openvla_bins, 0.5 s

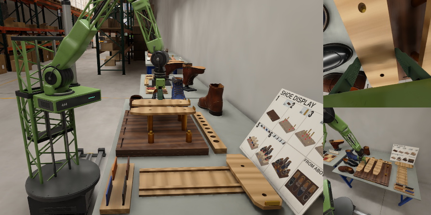R -11 -33 1366, -1 96 29, 7 29 -96, 89. Base. Camera 467, 1 -96 -29

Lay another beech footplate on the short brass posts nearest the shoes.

127 138 131 130 129 126 190 128 128 128
